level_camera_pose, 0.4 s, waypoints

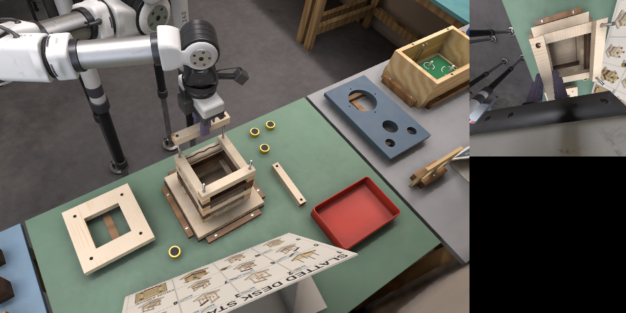R -37 613 492, 0 100 0, 52 0 -85, 19. Base. Camera 841, 5 83 56, 100 -6 0
R491653373500600500552500415019 B500500500

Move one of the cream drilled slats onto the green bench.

R503649378500600500520500402000
